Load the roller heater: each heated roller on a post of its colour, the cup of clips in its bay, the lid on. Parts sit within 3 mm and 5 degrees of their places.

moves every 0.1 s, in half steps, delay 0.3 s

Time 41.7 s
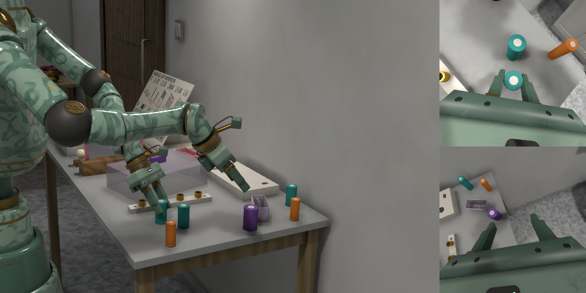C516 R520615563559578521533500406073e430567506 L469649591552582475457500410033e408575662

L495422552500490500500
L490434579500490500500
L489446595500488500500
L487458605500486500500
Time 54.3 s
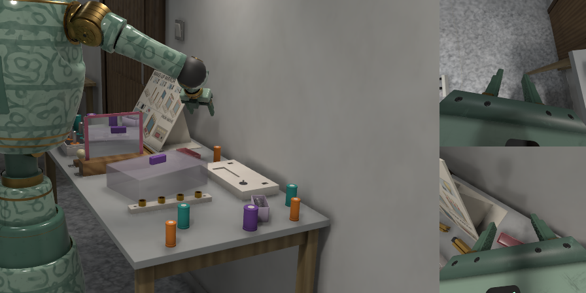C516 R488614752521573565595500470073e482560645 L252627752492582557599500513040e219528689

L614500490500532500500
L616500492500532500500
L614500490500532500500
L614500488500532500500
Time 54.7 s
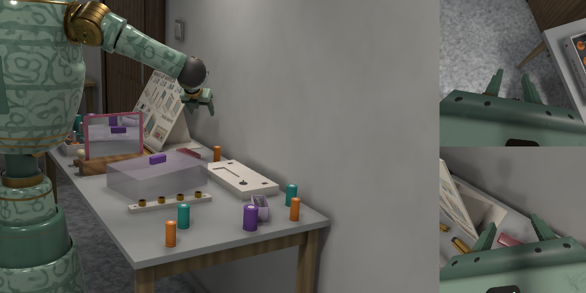C516 R488614752521573565595500470073e482560645 L278628750506582557599500490040e223532702

L614498490500532498500
L612500490500530498500
L612500490500530500500
L614500488500532500500
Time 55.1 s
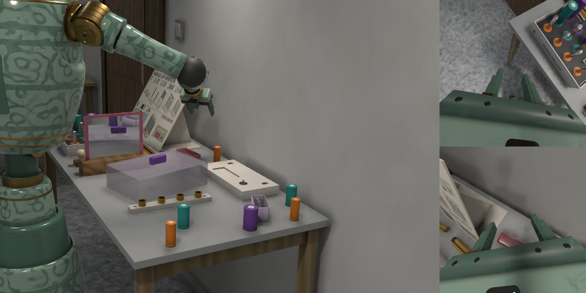C516 R488614752521573565595500470073e482560645 L303628748519582554594501466040e232540717

L614498488500532500500
L612500488500532500500e587518562
L612500488500530500500
L614500488500530500500
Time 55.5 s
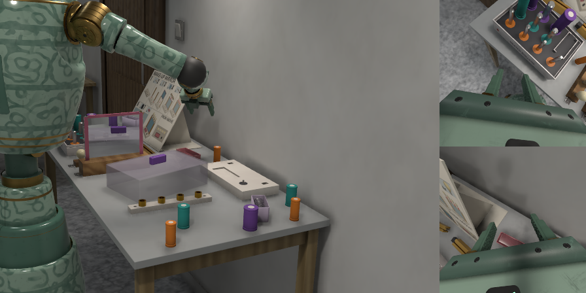C516 R488614752521573565595500470073e482560645 L327628746531582548584500446040e246548732

L614498488498530498500
L610498488498528498500
L612498488500528500500
L612502488500528500500
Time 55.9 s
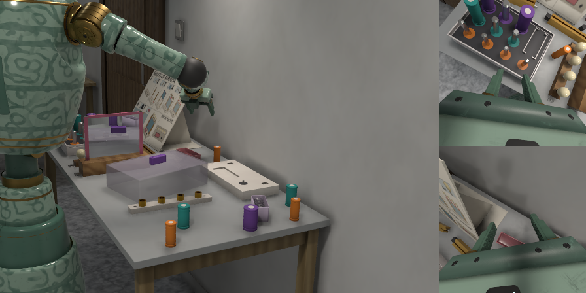C516 R488614752521573565595500470073e483560645 L352628744541582540570501428040e266552744

L614502488500528498500
L610504488500526498500
L602508489502524500500
L594512491500522500500
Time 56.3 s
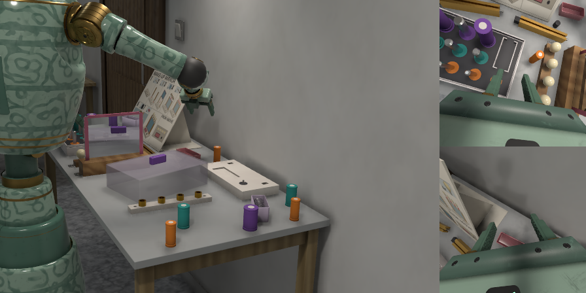C516 R488615752521573565595500470073e483560645 L377629742548582530553500415040e287552750

L570516492500516498500
L542518496500512498500
L516514497
hold
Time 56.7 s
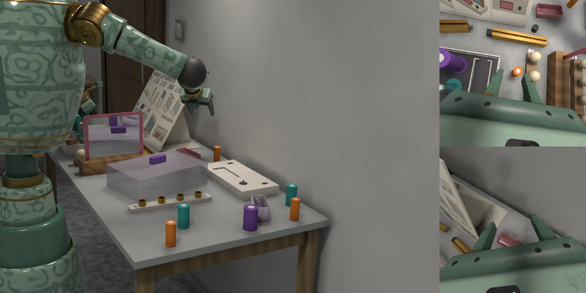C516 R488615752521573565595500470073e483560645 L398631740553582522538500407040e308551750

L498500500
hold
hold
hold
L510512497
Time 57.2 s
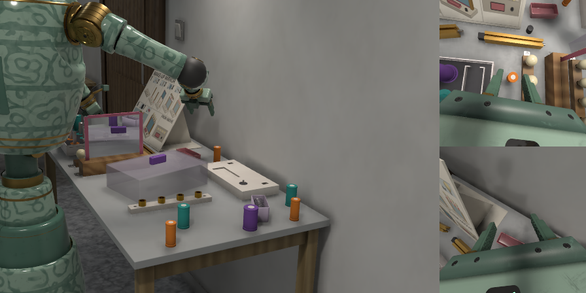C516 R488615752520573565595500470073e483560645 L402633739554582520534500406040e313552749

L520530495
L516550495
L506562498
L500554500
L498538500500500500496
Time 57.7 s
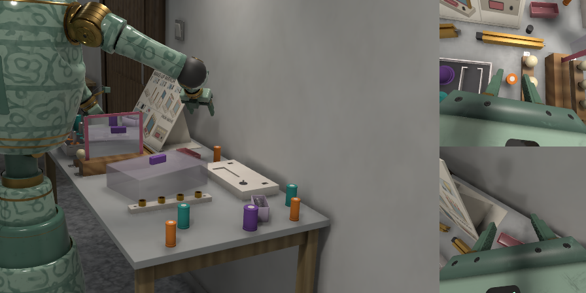C516 R488614752521573565595500470073e483560645 L404636739554582520534500406040e315554747

L500520500
L500508500
hold
hold
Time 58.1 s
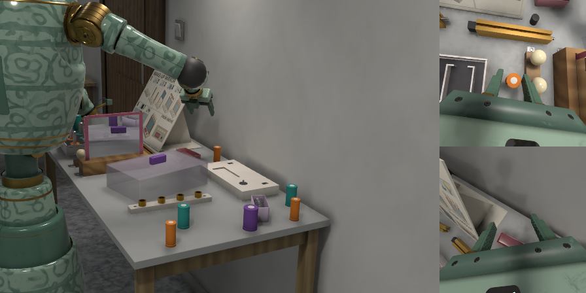C516 R488614752520573565595500470073e483560645 L405648739554582519534500406036e317562743

L498500500500500500486
hold
L500500500500500500493
hold
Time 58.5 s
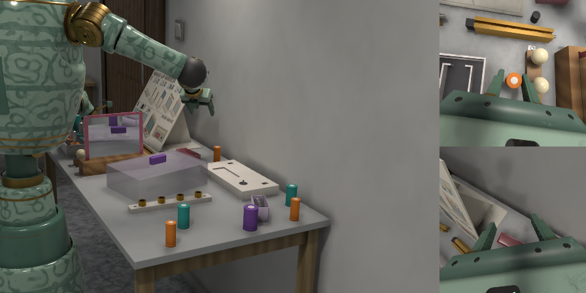C516 R488614752520573565595500470073e483560645 L405649739554582519534500406036e318563743

L500496498
L500478498
L498452502502498500500
L489428511500492500500
L477416519500486500500
L460420536500482500500
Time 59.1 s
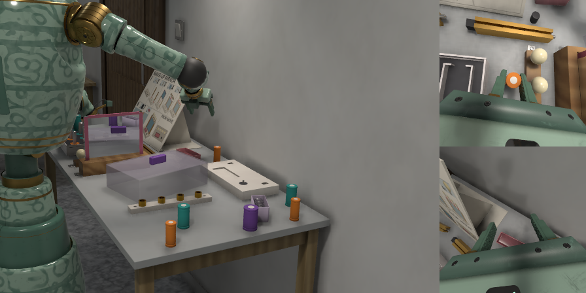C516 R488615752520573565595500470073e483560645 L405647739554582519534500406027e317561744

L445434551500480500500
L431450562500478500500
L425464566500476500500
L424474570500476500500
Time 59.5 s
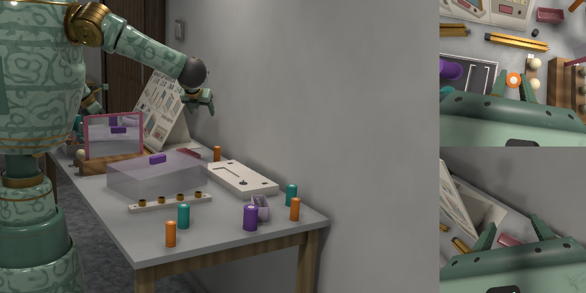C516 R488615752520573565595500470073e483560645 L400631743552582525543500409027e311551749

L424482570500476500500
L422488570500476500500
L420492570500476502500
L420492570500478502500
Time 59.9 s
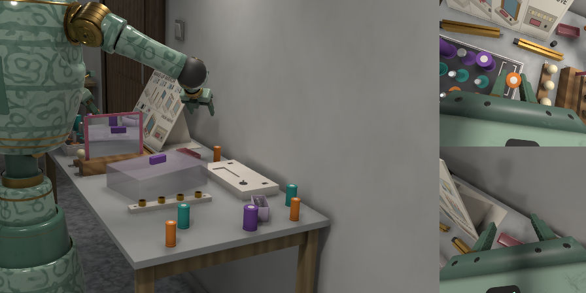C516 R488615752520573565595500470073e483560645 L385622757547582533557500418027e296544753

L422494570500478500500
L422498570500478500500
L420500570500478500500
L425502564500480500500
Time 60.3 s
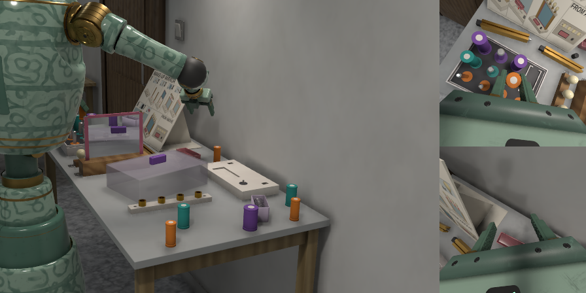C516 R488614752520573565595500470073e483560645 L367620772541582540570500429027e282540752

L435506557502482500500
L454512540502488500500
L469518526500492502500
L485512511500496502500
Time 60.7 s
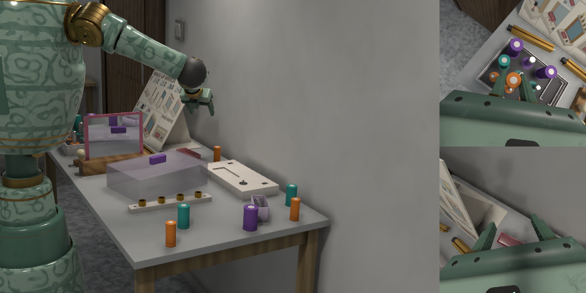C516 R488614752520573565595500470073e483560645 L350620787534582546581500441027e271538749

hold
L500498500
hold
hold
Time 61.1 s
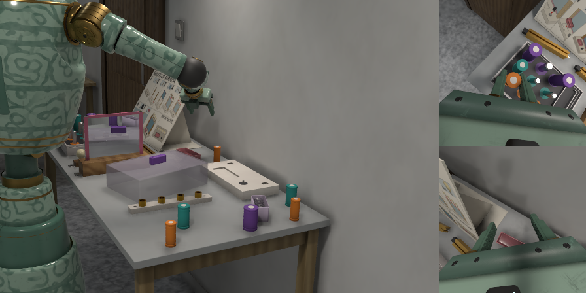C516 R488615752520573565595500470073e483560645 L343623793530582548584500446027e268539748

hold
L500510502
L500522502
L500524502
L498522500
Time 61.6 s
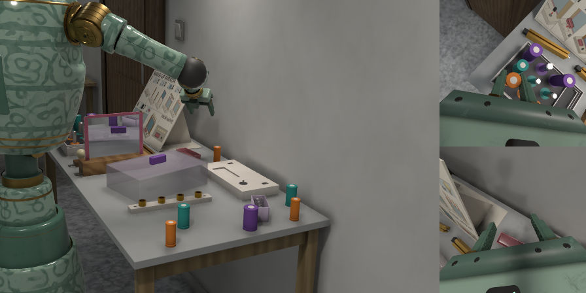C516 R488614752520573565595500470073e483560645 L343623793530582549584500446027e268539748

L498526500
L500534500
L500540500
L500540498
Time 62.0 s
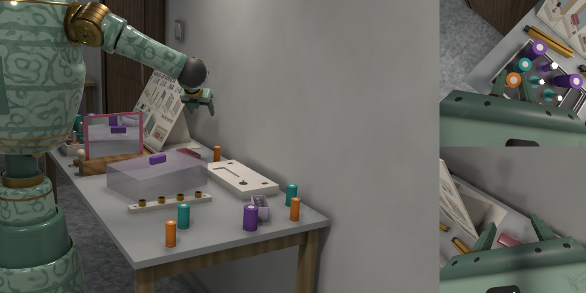C516 R488614752520573565595500470073e483560645 L343629794530582548584500446027e270542748

L500532498
L500520500
L500510500
L500504500500500500510
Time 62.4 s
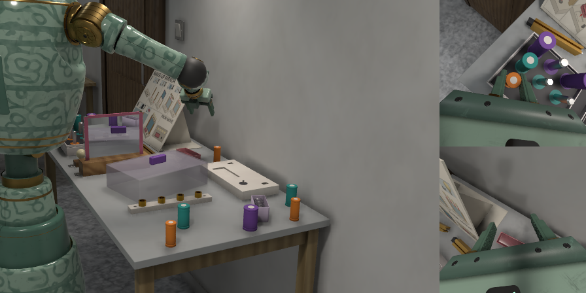C516 R488615752520573565595500470073e483560645 L343637794530582549584501446027e272547748

L500502500500500500507
hold
hold
R502500496500502500486 L498496498
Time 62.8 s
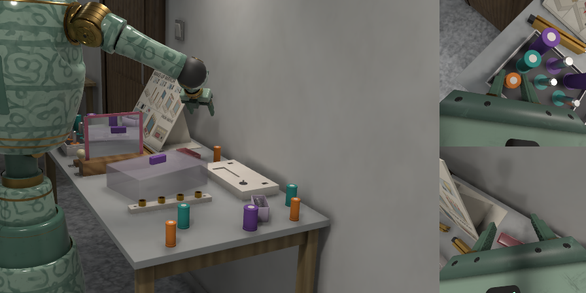C516 R488614752520573565595500470073e483560645 L343640794530582549584500447037e273549747

R515510481498508500500 L498478498
R532522464496516500500 L498454500
R547534447494528502500 L490430503502500498500
R555542437494534504500 L478418505
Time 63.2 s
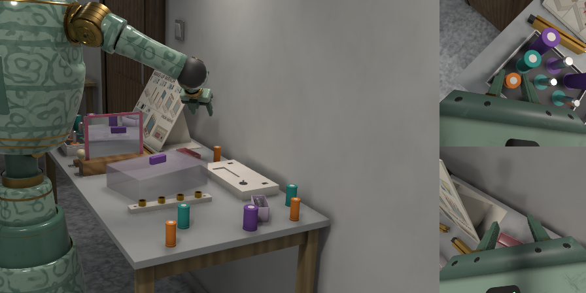C516 R488615751521573565595500469059e483560645 L343639794530582548584500447034e273549747

R553546437494536502500 L457418512504500498500
R547546445494532502500 L439428519506500496500
R534542460494524502500 L433440520506500496500
R521534475496518502500 L437450519504500496500
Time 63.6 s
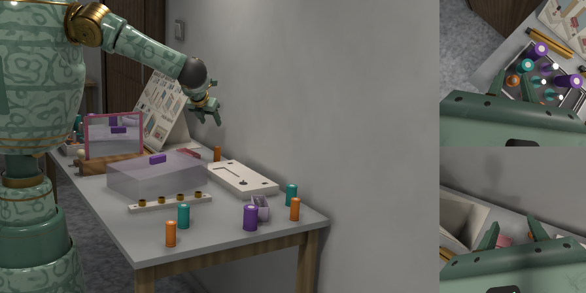C516 R498623740532576556587501450059e483560640 L340624795531581550584500446034e267541747

R509520487 L451464515
L466474510502500498500
L482488505502500500500
L494496502
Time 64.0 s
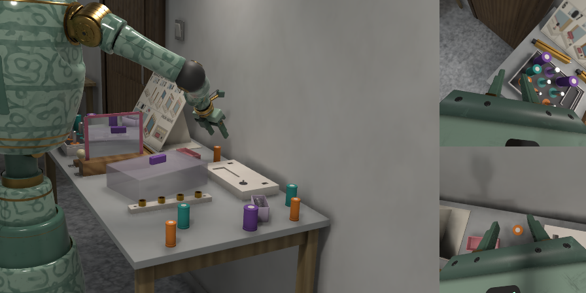C516 R505632733539579547577500436059e482562638 L326612799533578553585500447034e254532741

hold
R500500500
R500502498
R498518496
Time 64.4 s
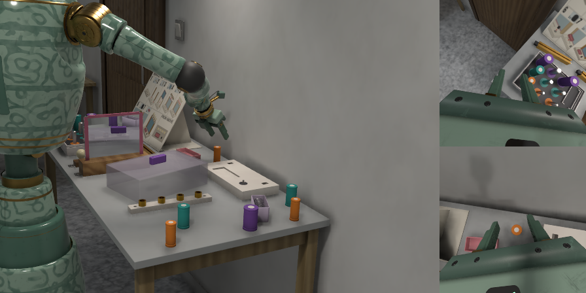C516 R505632733539579547577500436059e482563638 L323609800534578553584500446034e250530739

R498538492
R500554492
R500558494
R498550496
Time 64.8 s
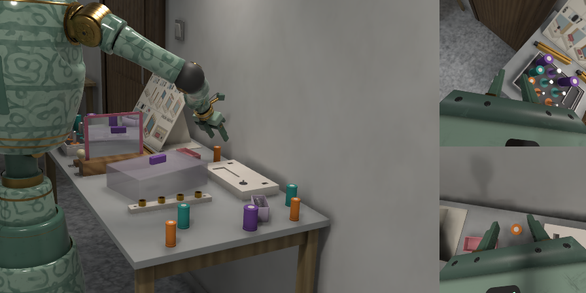C516 R505635732539579547577500436059e481563638 L323609800534578553584500446034e250530739

R498534500500500500476
R500518500
R500508500
hold
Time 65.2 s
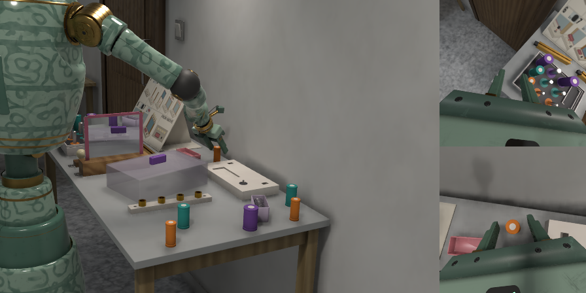C516 R505646731539579547577500436059e478569640 L323609800534578553584500446034e250530739

hold
R500498500500500500487
hold
R500498498500500500492
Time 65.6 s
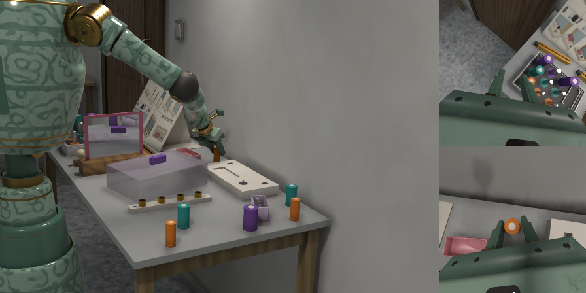C516 R505648731539579547577500436035e477571641 L323609800534578553584500446034e250530739

hold
R500496500
R500474500
R494450502
R466442510500494500500
